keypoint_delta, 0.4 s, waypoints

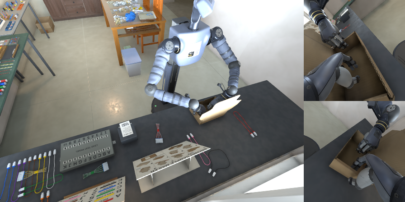R 386 951 597, -1 100 -2, 92 2 38, 28, tips 15 26 124, 23 68 126, 7 68 126, -10 41 76, -21 39 59. L 530 973 666, 0 100 0, 88 0 47, 25, tips 15 -27 124, 24 -68 126, 6 -67 125, -10 -41 65, -22 -39 59. Base. Camera 1012, 2 80 60, 100 -2 0

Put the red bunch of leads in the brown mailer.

R456433480497500504505499508t500497500i500502500m500502500r500499491l500500499 L522425521509499503495500498t500504501i500497500m500496501r500500500l500500500 B500500500
